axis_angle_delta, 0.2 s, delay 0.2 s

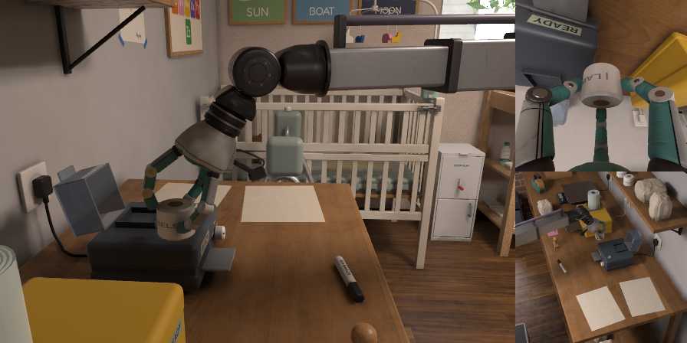R 907 222 159, 51 14 -85, 17 95 26, 55, tips 0 -38 146, 33 19 146, -26 15 145. Camera 722 811 408, 8 -95 -30, -100 -8 -1

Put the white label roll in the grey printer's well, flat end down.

position: 6.2 -7.1 -0.2; rotation: -0.11 0.19 -0.98 5.2; gripper: 4.0; thumb: 0.0 1.2 -0.3; index: -1.2 -1.2 -0.4; middle: 0.6 -0.4 -0.1
